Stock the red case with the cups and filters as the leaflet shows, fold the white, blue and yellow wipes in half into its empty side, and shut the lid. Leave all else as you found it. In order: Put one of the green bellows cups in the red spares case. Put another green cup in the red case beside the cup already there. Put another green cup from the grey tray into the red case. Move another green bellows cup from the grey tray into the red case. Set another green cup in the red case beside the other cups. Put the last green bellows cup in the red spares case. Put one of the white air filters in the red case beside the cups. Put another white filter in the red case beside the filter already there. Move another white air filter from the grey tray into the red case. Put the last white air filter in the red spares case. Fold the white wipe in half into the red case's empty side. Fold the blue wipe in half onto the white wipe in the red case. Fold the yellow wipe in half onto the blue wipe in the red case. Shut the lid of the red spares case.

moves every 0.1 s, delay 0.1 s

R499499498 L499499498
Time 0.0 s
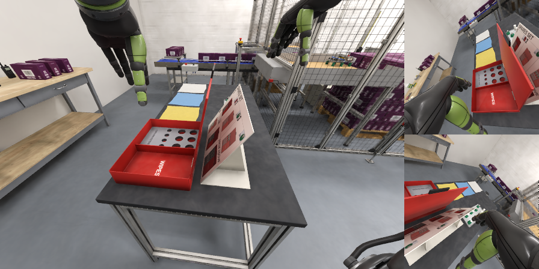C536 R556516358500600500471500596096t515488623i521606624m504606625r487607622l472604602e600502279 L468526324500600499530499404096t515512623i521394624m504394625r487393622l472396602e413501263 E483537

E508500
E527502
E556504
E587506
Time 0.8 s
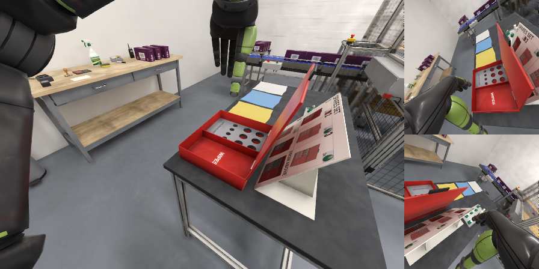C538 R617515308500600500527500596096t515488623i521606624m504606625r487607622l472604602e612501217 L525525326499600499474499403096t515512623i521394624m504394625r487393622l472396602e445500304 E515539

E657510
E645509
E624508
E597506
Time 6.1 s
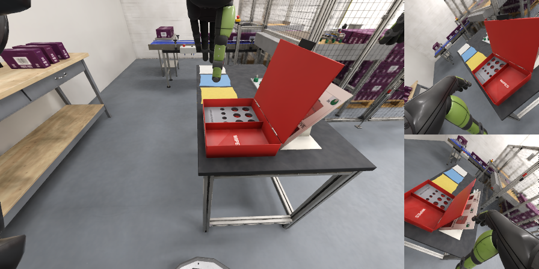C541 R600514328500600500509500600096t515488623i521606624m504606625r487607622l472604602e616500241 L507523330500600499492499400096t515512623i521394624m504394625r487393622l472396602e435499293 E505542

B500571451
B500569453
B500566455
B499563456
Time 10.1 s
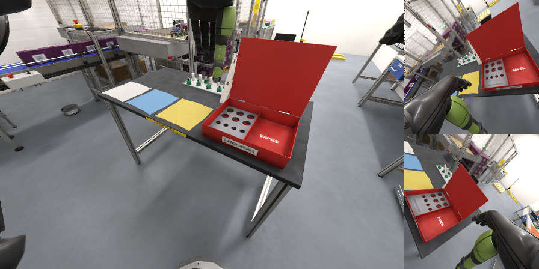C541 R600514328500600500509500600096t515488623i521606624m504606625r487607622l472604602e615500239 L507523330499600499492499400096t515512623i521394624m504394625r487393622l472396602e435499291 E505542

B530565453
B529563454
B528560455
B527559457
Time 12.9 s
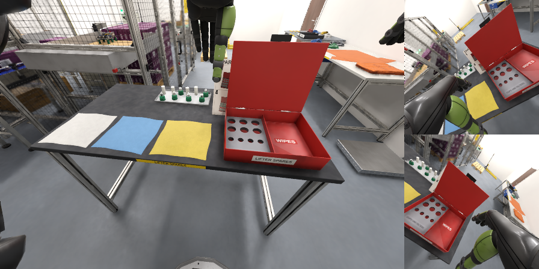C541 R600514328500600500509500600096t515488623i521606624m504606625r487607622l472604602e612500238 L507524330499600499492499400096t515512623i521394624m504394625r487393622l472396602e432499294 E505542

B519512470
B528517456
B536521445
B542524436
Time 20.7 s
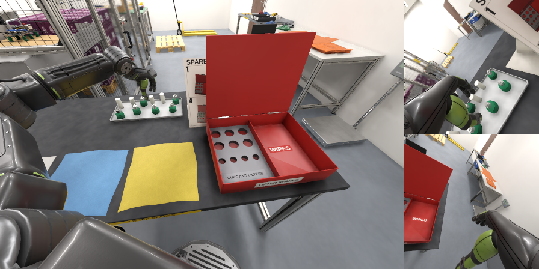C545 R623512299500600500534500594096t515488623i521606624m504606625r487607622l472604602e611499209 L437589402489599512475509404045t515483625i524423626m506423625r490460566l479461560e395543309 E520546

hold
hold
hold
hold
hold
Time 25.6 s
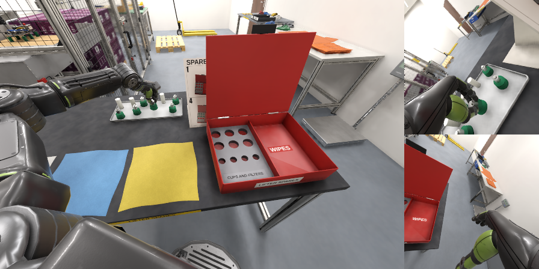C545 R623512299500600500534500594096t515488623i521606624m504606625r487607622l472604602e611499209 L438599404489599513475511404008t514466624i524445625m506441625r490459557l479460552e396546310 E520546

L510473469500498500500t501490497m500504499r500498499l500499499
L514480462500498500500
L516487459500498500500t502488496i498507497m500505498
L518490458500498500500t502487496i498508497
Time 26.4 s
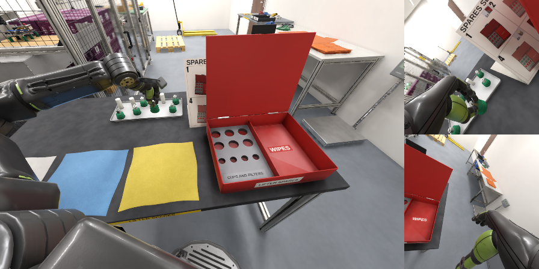C545 R623512299500600500534500594096t515488623i521606624m504606625r487607622l472604602e611499210 L450585375489598513481511402007t514466624i524445625m506441625r490457556l478458551e388544301 E520546

L532498466499497500500e511490512
L535499468
L537498470500498500500
L539498472500498500500
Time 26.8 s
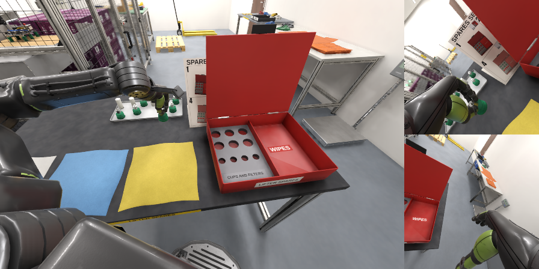C545 R623512299500600500534500594096t515488623i521606624m504606625r487607622l472604602e611499210 L463584360488599513484511402007t514466624i524445625m506442625r490457556l478458551e392541305 E520546

L540499476499498500500
L542500480499498500500e542484527
L544499486499498500500e546482525
L545498494500497500500
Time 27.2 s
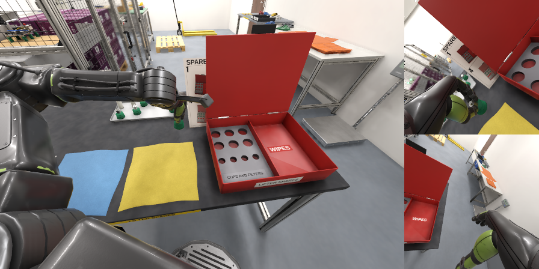C545 R623512299500600500534500594096t515488623i521606624m504606625r487607622l472604602e611499210 L481584350488598512488511401007t514466624i524445625m506442625r490457556l478458551e407535317 E520546

L545499501
L544500507500498500500t503489497m500504498
L543501511499498499500t503491498i499507498m500503499
L542502513500498499500
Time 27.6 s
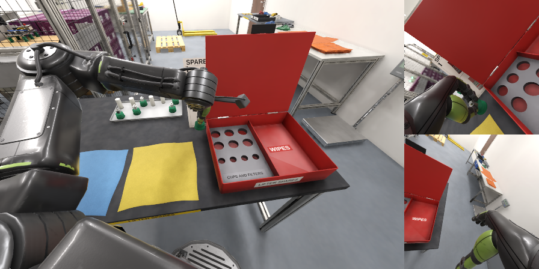C545 R623512299500600500534500594096t515488623i521606624m504606625r487607622l472604602e611499210 L500584350487598512491510401007t514466624i524445625m506442625r490457556l478458551e428531325 E520546

L541502515500498499500t502489497i498507497e545499506
L541503517500498500500t502488496i498508497m500505498
L537508517501498500500t502486496
L531516516t503486496i498508497
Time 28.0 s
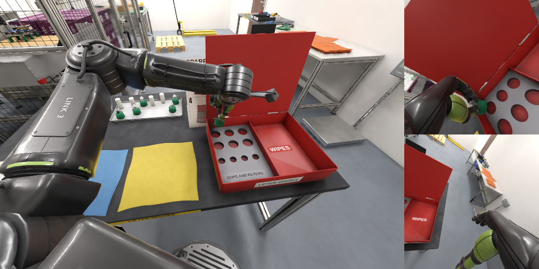C545 R623512299500600500534500594096t515488623i521606624m504606625r487607622l472604602e611499210 L519585357486599510495509401007t514466624i524446625m506441625r490457556l478458551e447531328 E520546

L521523513
L509527507
L501526503
L499520502t503489497m499504499
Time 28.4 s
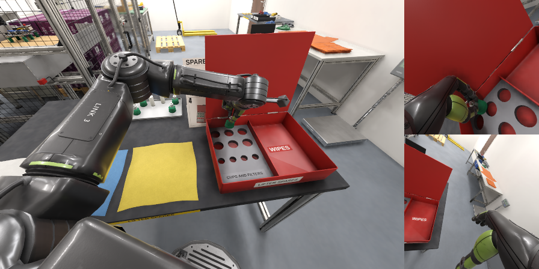C545 R623512299500600500534500594096t515488623i521606624m504606625r487607622l472604602e610499209 L529595362486598510496510401007t514466624i524446625m507441625r490457556l478458551e458537329 E520546

L499513501t503491497i498507497m499503499e502506501
Le502501500
hold
hold
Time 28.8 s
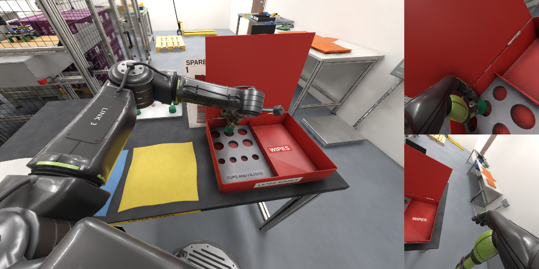C545 R623513299500600500534500594096t515488623i521606624m504606625r487607622l472604602e611499209 L529601363486598511496510401008t514466624i523446625m506442625r490457556l478458551e459541330 E520546

hold
L498499499
hold
L499502499
L500505499
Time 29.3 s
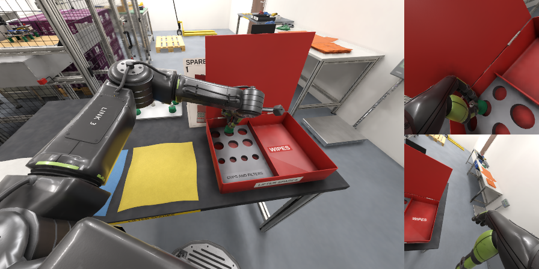C545 R623512299500600500534500594096t515488623i521606624m504606625r487607622l472604602e611499209 L529601363486598511496510401008t514466624i523446625m506442625r490457556l478458551e459540330 E520546

L500507500
L499508500
L499508500
L499507499
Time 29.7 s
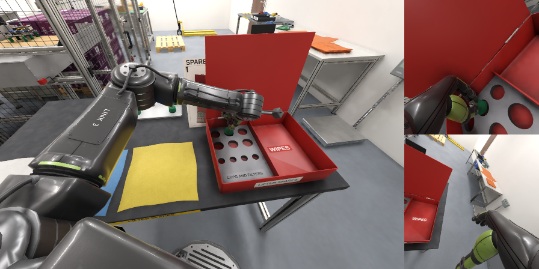C545 R623512299500600500534500594096t515488623i521606624m504606625r487607622l472604602e611499209 L529604363486598511496510401008t514466624i523446625m506442625r490457556l478458551e459542330 E520546

L499506499t501490498
L499506499
hold
hold
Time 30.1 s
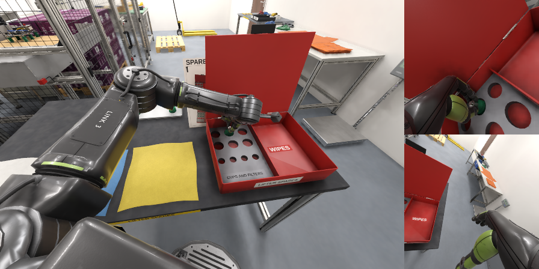C545 R623512299500600500534500594096t515488623i521606624m504606625r487607622l472604602e611499209 L529608363486598511496510401008t514467625i523446625m506442625r490457556l478458551e460544330 E520546

L499500499t503489496
Lt503491497i499506498
Lt502493498i499505498m500502499
Lt501498500i500502500m500501500
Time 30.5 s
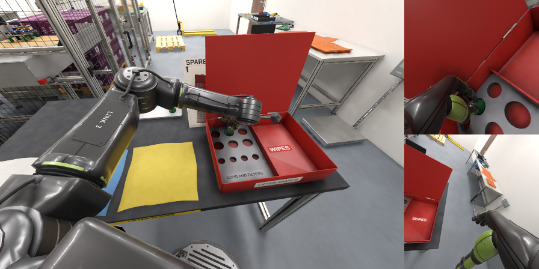C545 R623512299500600500534500594096t515488623i521606624m504606625r487607622l472604602e611499209 L530608363486598511496510401007t513466624i523446625m506441625r490457556l478458551e460545330 E520546

Lt500501500i500499500m500499500
Lt500503500i500497500m500497500
Lt500505500i500495500m500495500
Lt501509500i501487500m500490500r500502504l500501504
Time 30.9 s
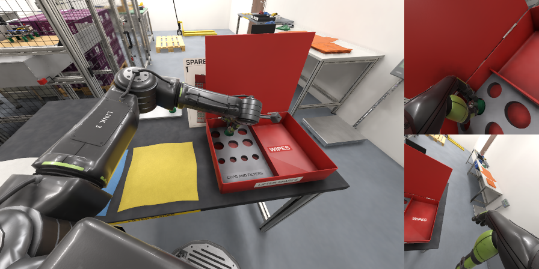C545 R623512299500600500534500594096t515488623i521606624m504606625r487607622l472604602e611499209 L530608363486598511496510401011t513468624i524444625m506440625r490457556l478458551e460545330 E520546

Lt501506500i500489500m500490500r500501504l500501503
Lt501503500m501490500r500502507l501502506
Lt501500500m501491501l500500503
Lm501491501r500500504l500500503
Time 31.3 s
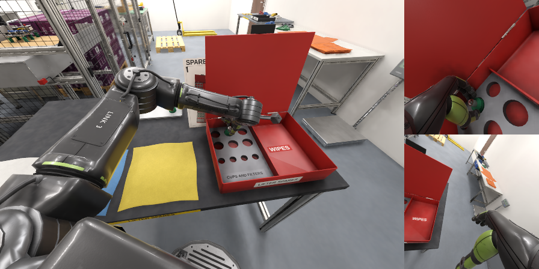C545 R623512299500600500534500594096t515488623i521606624m504606625r487607622l472604602e611499210 L530608363486598511495511401027t514475624i524432625m506434624r490459560l478460555e460545331 E520546

Lm501491501r500500502l500500502
Lr500500502
Lm501491502
Lm501490502r500500501l501500501
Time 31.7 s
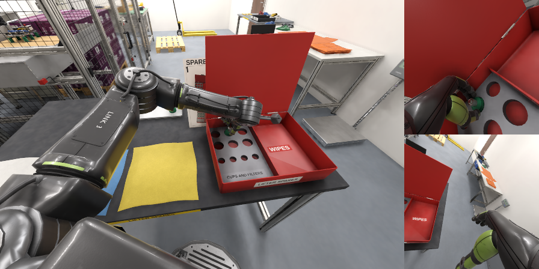C545 R623512300500600500534500594096t515488623i521606624m504606625r487607622l472604602e611499210 L530608363486598511496511401028t515475625i524432625m506432624r490459565l478460558e460545331 E520546

hold
hold
L498492503l500501501
L498484501m500490502
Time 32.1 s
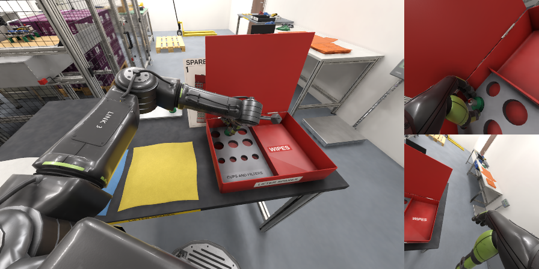C545 R623512300500600500534500594096t515488623i521606624m504606625r487607622l472604602e611499210 L530608363486598511496511401028t515475625i524432625m507431625r490459566l479460559e460545331 E520546

L498475497e499483498
L496468491m500495501
L491464484500501500500m500504500
L484465478500502500500m500509499
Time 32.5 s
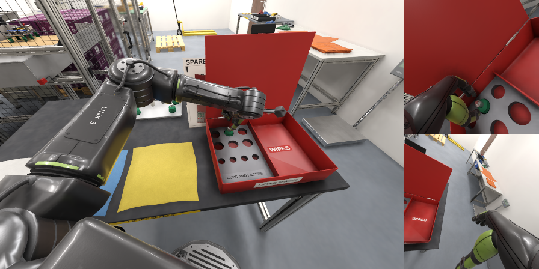C545 R623513299500600500534500594096t515488623i521606624m504606625r487607622l472604602e610499209 L529599360486598511496511401033t515475625i524432625m507422627r490459566l479461560e459539329 E520546

L474473478500503499500m499509499
L463484482500504499500
L456491485500505500500e454492496
L453494487501506500500e450495493
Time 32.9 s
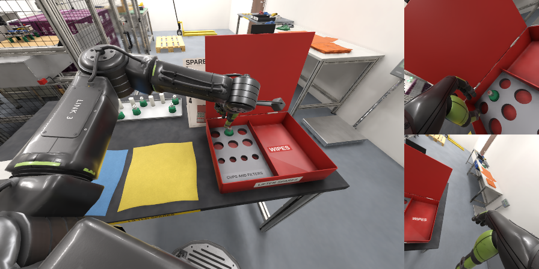C545 R623512299500600500534500594096t515488623i521606624m504606625r487607622l472604602e610499210 L519588352488599512491511401028t515475625i524432625m506431626r490459566l479461560e446533329 E520546

L453496488501506500500e449499490
L453496489501506501500e447501486
L453497494501508501500
L453498499501509500500
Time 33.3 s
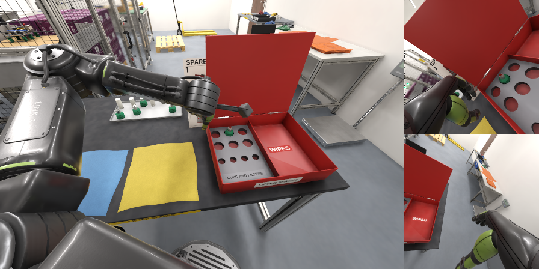C545 R623512299500600500534500594096t515488623i521606624m504606625r487607622l472604602e611499209 L499586347489598515482513402028t515475625i524432625m506432626r490459566l479461560e424532324 E520546

L454500508501509500500
L457500518501510500500
L460501526501510500500
L464500530501510500500
